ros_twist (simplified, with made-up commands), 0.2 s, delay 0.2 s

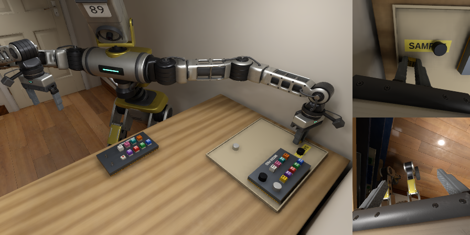R 306 -175 138, 0 0 -100, 0 -100 0, 110. L 67 773 20, 1 0 -100, 72 -70 0, 17. Base. Camera 775 509 563, -76 -26 -59, -32 95 0

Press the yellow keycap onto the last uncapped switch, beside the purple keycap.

right_twist: {linear: {x: 0.000, y: 0.000, z: 0.000}, angular: {x: 0.00, y: 0.00, z: 0.00}}
right_gripper: {position: 0.110}
left_twist: {linear: {x: 0.008, y: -0.016, z: 0.076}, angular: {x: 0.01, y: 0.00, z: -0.07}}
left_gripper: {position: 0.008}
cmd_vel: {linear: {x: 0.000, y: 0.000}, angular: {z: 0.00}}
